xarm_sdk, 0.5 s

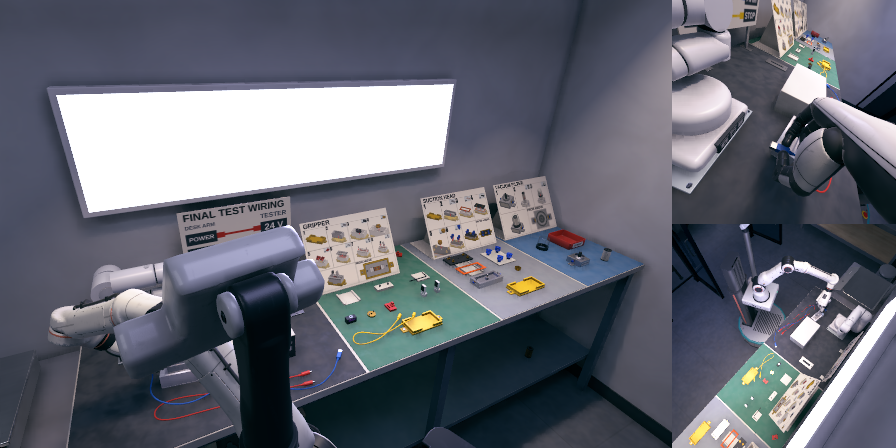R 690 14 71, 20 -9 -98, -38 -93 0, 0, tips 25 52 154, 26 81 156, 9 64 89, -14 60 80, -31 59 73. Base. Camera -249 291 921, 59 -68 -42, -75 -66 2
arm.set_servo_cartesian([690.0, 14.3, 71.1, 179.8, -12.7, -22.1])
arm.set_gripper_position(0)
arm.move_thumb(24.6, 51.9, 153.7)
arm.move_index(25.7, 81.1, 156.2)
arm.move_middle(8.9, 64.3, 89.3)
arm.move_ring(-14.0, 60.2, 79.6)
arm.move_little(-31.3, 59.4, 72.5)
base.move(0.0, 0.0, 0.0)

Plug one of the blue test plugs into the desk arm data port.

arm.set_servo_cartesian([714.0, -11.9, 52.5, 179.4, -13.6, -26.0])
arm.move_thumb(26.0, 67.0, 146.5)
arm.move_index(28.5, 65.9, 147.8)
arm.move_middle(8.9, 64.4, 89.3)
arm.move_ring(-14.2, 60.5, 79.2)
arm.move_little(-30.8, 59.5, 72.6)
base.move(-0.1, 0.0, 0.0)
